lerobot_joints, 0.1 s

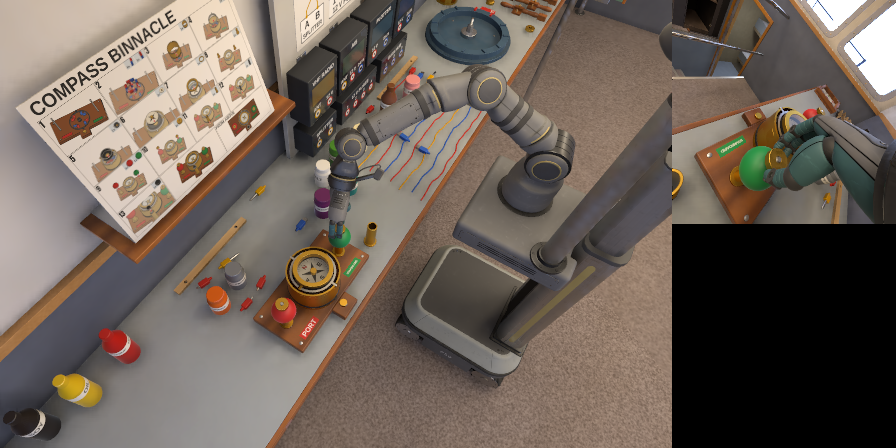R joints -11 48 44 75 4 50 -68, 404 404 138, 0 0 -100, -27 96 0, 25, tips 13 18 105, 20 56 106, 5 55 106. Torso joints 527. Base. Camera 104 894 1069, 29 -45 -85, -83 -55 1
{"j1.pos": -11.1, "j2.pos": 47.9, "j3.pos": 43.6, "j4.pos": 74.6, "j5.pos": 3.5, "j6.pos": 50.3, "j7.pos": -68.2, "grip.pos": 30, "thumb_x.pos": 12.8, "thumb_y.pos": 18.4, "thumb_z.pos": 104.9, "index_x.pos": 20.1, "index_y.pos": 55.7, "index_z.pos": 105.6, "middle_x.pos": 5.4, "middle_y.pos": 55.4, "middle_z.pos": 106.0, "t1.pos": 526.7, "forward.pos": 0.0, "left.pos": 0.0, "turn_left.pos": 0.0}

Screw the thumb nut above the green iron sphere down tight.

{"j1.pos": -11.1, "j2.pos": 47.9, "j3.pos": 43.6, "j4.pos": 74.6, "j5.pos": 3.5, "j6.pos": 50.3, "j7.pos": -68.2, "grip.pos": 9, "thumb_x.pos": 15.3, "thumb_y.pos": 45.1, "thumb_z.pos": 96.4, "index_x.pos": 18.6, "index_y.pos": 45.7, "index_z.pos": 102.1, "middle_x.pos": 4.9, "middle_y.pos": 45.4, "middle_z.pos": 101.5, "t1.pos": 526.7, "forward.pos": 0.0, "left.pos": 0.0, "turn_left.pos": 0.0}
